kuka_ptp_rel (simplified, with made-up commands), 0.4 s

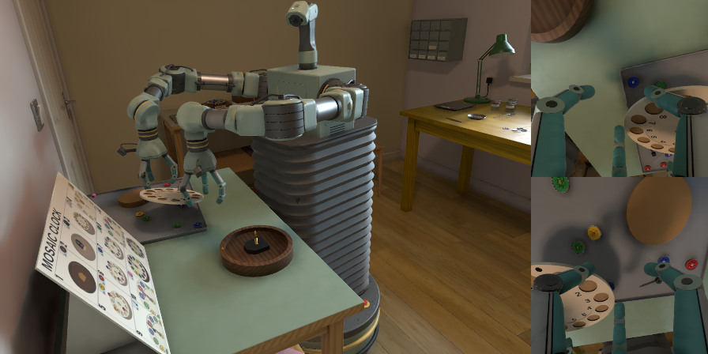R joints 103 25 -109 83 -105 93 -7, 567 -145 896, 0 -1 -100, -83 -55 0, 79, tips 0 -48 147, 41 24 147, -41 24 147. L joints 96 23 -97 97 -117 102 43, 500 71 894, 0 0 -100, 100 1 0, 80, tips 0 48 147, 42 -24 147, -41 -24 147. Torso joints 296. Base. Camera 905 1006 1368, -51 -77 -39, -81 58 -6

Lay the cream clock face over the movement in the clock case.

R: PTP_REL {A1 -0.54, A2 -5.97, A3 1.18, A4 -0.53, A5 -0.17, A6 0.15, A7 3.78}
R: GRIP(81.2)
R: SET_thumb({thumb_x 0.0, thumb_y -0.5, thumb_z -1.1})
L: PTP_REL {A1 0.54, A2 8.17, A3 -0.52, A4 7.13, A5 -0.40, A6 -0.05, A7 0.57}
L: GRIP(81.1)
